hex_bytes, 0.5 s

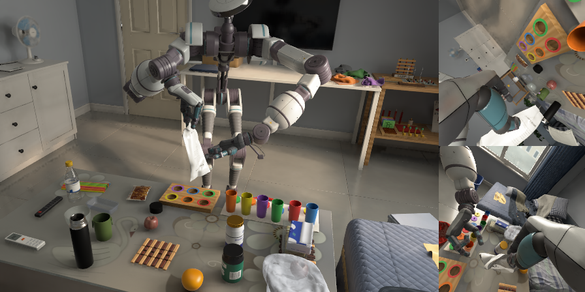R -100 483 1281, 0 100 -1, 89 0 -45, 0, tips 18 47 154, 26 64 155, 9 56 78. L -14 664 1362, -70 9 -71, 64 -35 -68, 26, tips 21 -26 153, 22 -90 155, 9 -55 93. Camera 967, 1 41 91, 100 -3 0

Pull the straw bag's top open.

800800800800800800FFF8008008008008008008008008008018028318047FF83DC66800800800800800800800800800
